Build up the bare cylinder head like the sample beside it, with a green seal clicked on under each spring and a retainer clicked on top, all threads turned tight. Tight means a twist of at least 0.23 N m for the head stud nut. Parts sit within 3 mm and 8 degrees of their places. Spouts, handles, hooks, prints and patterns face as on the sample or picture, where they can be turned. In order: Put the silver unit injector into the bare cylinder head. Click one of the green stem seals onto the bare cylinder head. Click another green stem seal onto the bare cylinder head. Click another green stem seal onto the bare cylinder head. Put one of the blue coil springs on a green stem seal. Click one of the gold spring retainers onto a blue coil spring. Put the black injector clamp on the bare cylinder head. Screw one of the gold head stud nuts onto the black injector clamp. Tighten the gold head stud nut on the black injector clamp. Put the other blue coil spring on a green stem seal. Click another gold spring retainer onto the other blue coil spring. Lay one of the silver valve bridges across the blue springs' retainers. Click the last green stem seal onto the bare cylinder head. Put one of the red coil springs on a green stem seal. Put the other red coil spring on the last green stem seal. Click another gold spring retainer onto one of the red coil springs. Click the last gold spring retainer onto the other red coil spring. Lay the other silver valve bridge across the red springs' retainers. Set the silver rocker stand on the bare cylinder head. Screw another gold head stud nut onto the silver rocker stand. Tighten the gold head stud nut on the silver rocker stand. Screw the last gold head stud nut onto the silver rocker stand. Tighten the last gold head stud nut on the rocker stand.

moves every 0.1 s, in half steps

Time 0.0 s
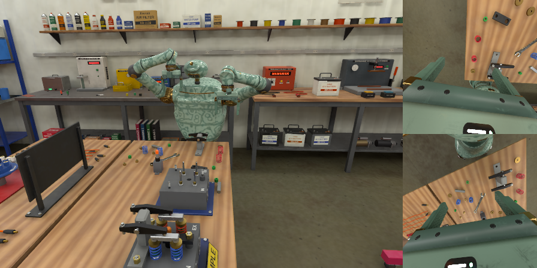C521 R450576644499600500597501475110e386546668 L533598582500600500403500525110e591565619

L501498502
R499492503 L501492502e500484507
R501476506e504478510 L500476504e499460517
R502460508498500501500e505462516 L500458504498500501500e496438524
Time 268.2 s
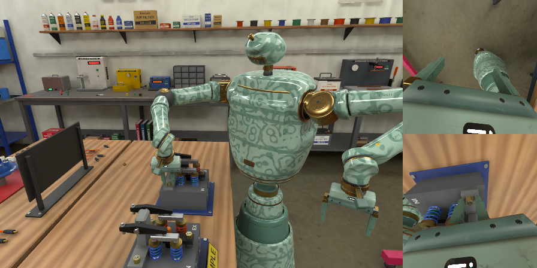C521 R462642469501597523401504488025e455563524 L606638399500600500415500553110e663541412

R501498502498388473500
R500498500496388474500
R500500500496388474500
R500500500499386475500
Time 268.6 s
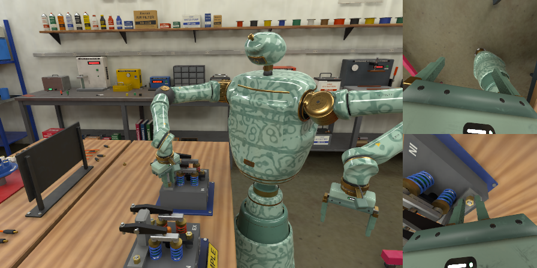C521 R462642469501597522434517427025e455560523 L606638399500600500415500553110e663541412

R500498500499390475500
R501498502499406479500
R501498502498426482500
R500500500499456491500
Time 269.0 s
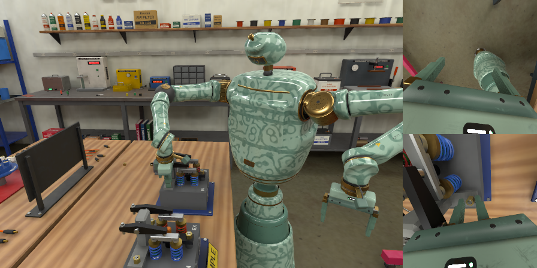C521 R462642469501597523498523403025e455557522 L606638399500600500415500553110e663541412

hold
hold
R501500502500502500486
hold
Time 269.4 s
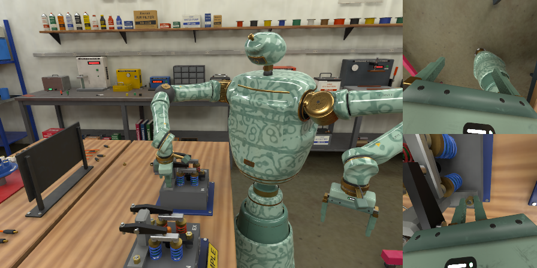C521 R461642469501597523505523403018e456557522 L606638399500600500415500553110e663541412

hold
hold
R501500502500500500492
hold
hold
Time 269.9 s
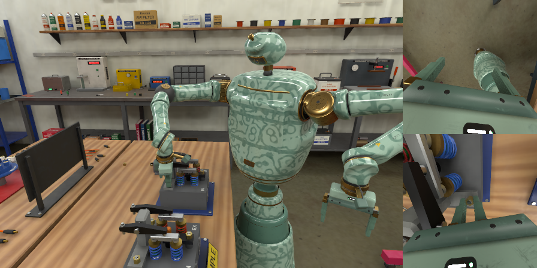C521 R461642469501598522505522403018e455557522 L606638399500600500415500553110e663541412

R501500502504544510500e499510503
R501500502503590520500
R501500502503612524500
R501500502503612524500
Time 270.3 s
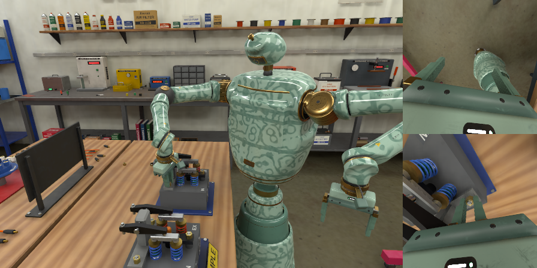C521 R462642468501598522446519418017e455560523 L606638399500600500415500553110e663541412

R501500502503612524500
R501500502504612526500
R501500502503614524504
R499502503503612524500
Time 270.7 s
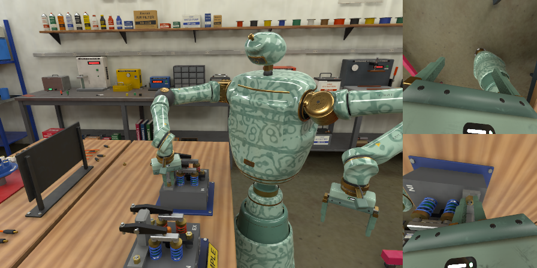C521 R462642469501597522401504484017e455562524 L606638399500600500415500553110e663541412

R498502501503612524500
R498500501502612527500
R498500501502612527500
R498500501502612527500
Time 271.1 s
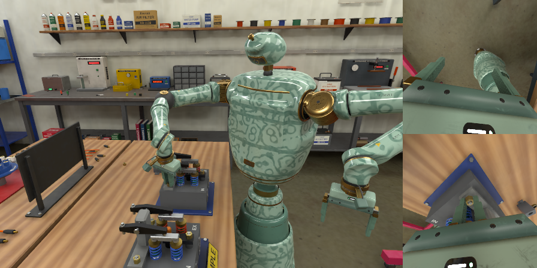C521 R462642468502597522421488560017e454565525 L606638399500600500415500553110e663541412

R498500501502612527500e500524507
R498500501503614528500
R497500502504614526500
R497502502504612526500
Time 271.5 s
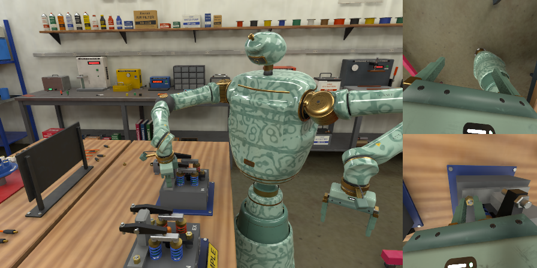C521 R462642468502598522492478597017e454570527 L606638399500600500415500553110e663541412

R497502502504612526500
R498502504505612527500
R498502504504614526500
R498502504504614526500
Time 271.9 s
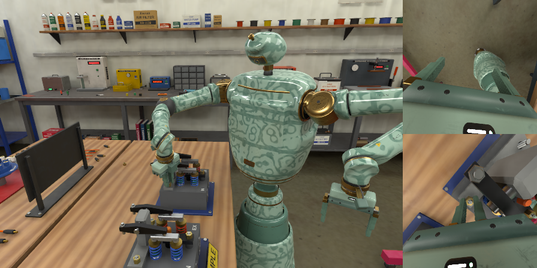C521 R462642468501598522568483571017e455574527 L606638399500600500415500553110e663541412

R498502504504612526500
R498502504504612526500
R497504502501612525500
R497504502501610525500
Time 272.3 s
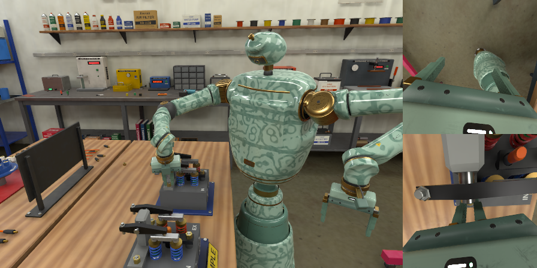C521 R462642468501597522600499499017e455579528 L606638399500600500415500553110e663541412

R497504502502594522500
R495504503502574518500
R498500501501488497500
hold
